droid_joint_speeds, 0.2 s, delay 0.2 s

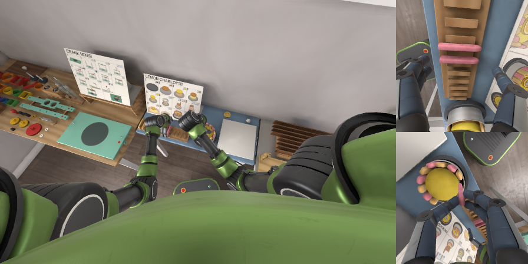R joints -34 1 111 -40 -103 -109, 434 -63 181, -2 0 -100, -65 76 1, 5, tips 0 -12 144, 12 10 146, -12 10 146. L joints -6 3 86 18 -51 153, 552 142 58, 3 -3 -100, 90 -44 4, 116, tips 0 67 145, 12 -66 147, -12 -66 146. Torso joints 770. Base. Camera 94 -8 933, 41 -6 -91, -14 -99 0

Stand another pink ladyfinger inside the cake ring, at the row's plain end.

[0.01, 0.01, -0.01, 0.00, 0.01, 0.00, 1.00, 0.000, 0.000, 0.000, 0.000, 0.000, 0.000, 0.000, 0.000, 0.000, 0.00, 0.01, -0.02, 0.00, 0.00, 0.00, 0.08, 0.000, 0.000, 0.000, 0.000, 0.000, 0.000, 0.000, 0.000, 0.000, 0.000, 0.000, 0.000, 0.00]
